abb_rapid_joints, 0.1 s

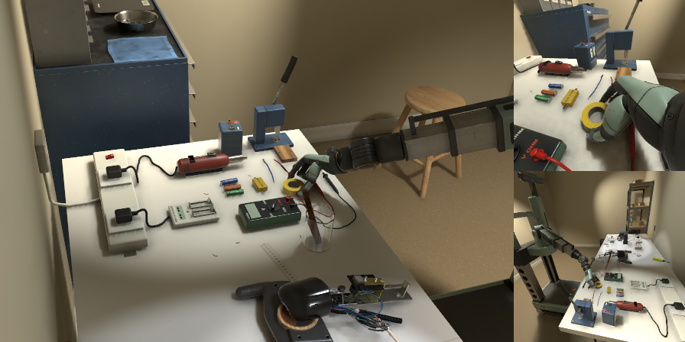R joints 23 71 89 89 -45 -31 111, 688 -322 17, 62 0 -79, 0 -100 0, 37, tips 15 11 124, 15 82 125, 6 44 66, -10 42 58. Torso joints 589. Camera 1247 893 941, -28 -78 -55, -95 31 5
MoveAbsJ [22.8,70.7,88.6,88.6,-44.7,-31.1,111.0], vmax, fine, tool0;
g_MoveTo 37.1;
Set_thumb [15.0,10.8,124.3];
Set_index [14.9,81.8,125.5];
Set_middle [6.3,43.9,65.8];
Set_ring [-10.0,41.5,57.9];
Set_torso [588.8];

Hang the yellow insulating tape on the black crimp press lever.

MoveAbsJ [22.9,71.1,87.7,87.7,-44.2,-31.4,110.5], vmax, fine, tool0;
g_MoveTo 22.4;
Set_thumb [16.0,33.8,121.2];
Set_index [16.9,59.5,122.3];
Set_middle [6.3,43.9,62.8];
Set_ring [-10.0,41.8,56.4];
